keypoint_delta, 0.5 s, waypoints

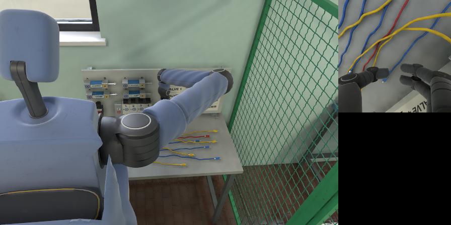R 56 1205 1228, 14 99 0, -64 9 76, 23, tips 0 -23 159, 15 22 160, -15 22 160. Base. Camera 1289, 3 68 74, 100 -5 0

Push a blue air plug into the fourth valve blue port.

R573525518486503493512497518t500500500i500500500m500500500 B500500500
